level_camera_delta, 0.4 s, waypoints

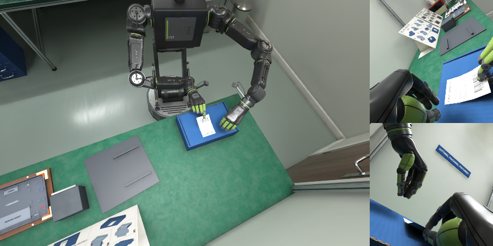R 193 839 398, 30 53 -79, 10 -84 -53, 0, tips 16 41 124, 16 54 125, 6 44 66, -10 42 59, -21 41 53. L 289 798 339, -19 96 -19, 67 26 69, 4, tips 15 -37 125, 21 -56 126, 4 -57 126, -13 -57 122, -28 -59 109. Base. Camera 1740, 10 92 39, 99 -10 0

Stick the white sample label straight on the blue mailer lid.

R499499500t500503499i500497499m500500500r500499500l500501501 L450520480500499500499t500500500i500500500m500500500r500499500 B500501500
